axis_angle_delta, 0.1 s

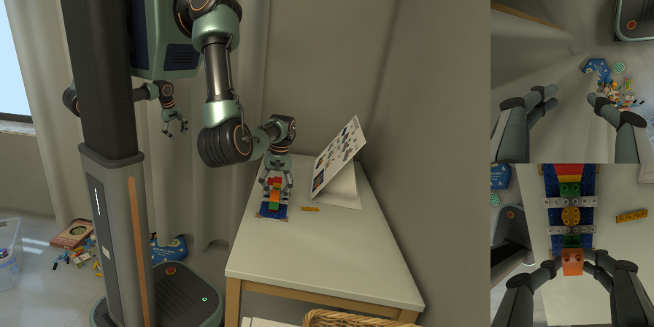R 280 -325 87, 2 0 -100, 51 -86 1, 25, tips 0 -21 145, 12 22 146, -12 21 147. L 332 278 135, 34 9 -94, -94 13 -33, 43, tips 0 31 145, 12 -30 147, -12 -30 147. Base. Camera -470 -796 569, 71 58 -40, 65 -76 6

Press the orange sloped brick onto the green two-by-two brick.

right position: -0.2 0.1 -0.1; gripper: 1.1; thumb: 0.0 2.4 -1.0; index: 0.0 -2.0 -0.7; middle: 0.0 -2.1 -0.8
left position: 0.0 0.0 0.0; rotation: -0.12 0.99 -0.05 0.1; thumb: 0.0 0.0 0.0; index: 0.0 0.0 0.0; middle: 0.0 0.0 0.0
base: 0.0 0.0 0.0
